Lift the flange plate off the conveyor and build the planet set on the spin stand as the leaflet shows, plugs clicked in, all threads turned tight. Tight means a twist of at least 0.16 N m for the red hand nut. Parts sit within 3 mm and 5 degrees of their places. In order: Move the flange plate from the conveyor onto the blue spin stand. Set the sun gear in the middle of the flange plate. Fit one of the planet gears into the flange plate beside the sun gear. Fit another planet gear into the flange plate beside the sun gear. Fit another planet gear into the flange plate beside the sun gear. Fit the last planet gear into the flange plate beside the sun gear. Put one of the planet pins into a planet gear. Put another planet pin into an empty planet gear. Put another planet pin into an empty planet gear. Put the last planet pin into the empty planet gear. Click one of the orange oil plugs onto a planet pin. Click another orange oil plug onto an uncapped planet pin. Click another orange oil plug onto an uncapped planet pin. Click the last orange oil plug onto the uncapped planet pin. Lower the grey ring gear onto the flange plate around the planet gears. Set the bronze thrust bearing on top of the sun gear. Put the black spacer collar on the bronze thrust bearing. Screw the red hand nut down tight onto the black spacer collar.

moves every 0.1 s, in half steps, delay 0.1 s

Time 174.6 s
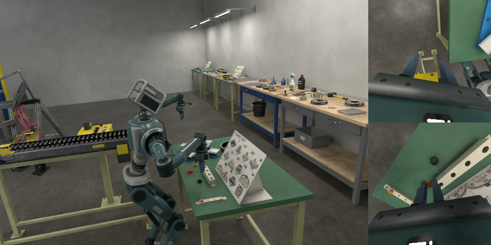C517 R517681587500600499536500593014e473639528 L486656788499600500481500402050e417629788

R491476626e615444563
R489478627e611436579
R490480629e604436591
R490484629502498501500
R492486628
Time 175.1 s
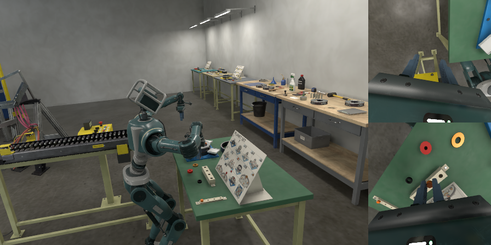C517 R514675621500600499537501593014e503624547 L486656788499600500481500402050e417629788

R492488628
R490492631e558464628
R490494629e543470629
R492498628e531478630
R491500626e520486625
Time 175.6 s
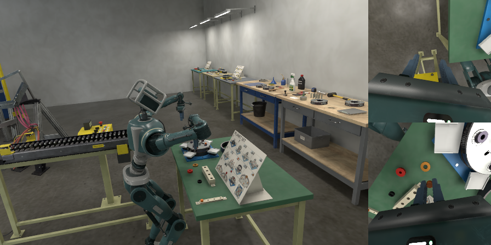C517 R512672655500600499536501593014e522613581 L486656788499600500481500402050e417629788

R491504612e509494609
R493506593e502500590
R497510575e499504570
R498514565
R499524546
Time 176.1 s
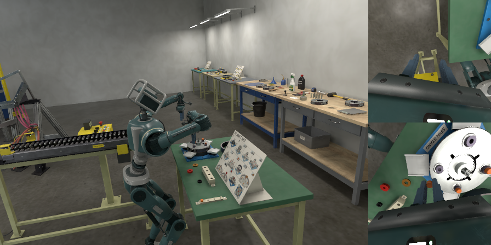C517 R510673682500600499536500593014e524612609 L486656788499600500481500402050e417629788

R499530527
R499520513
hold
hold
hold
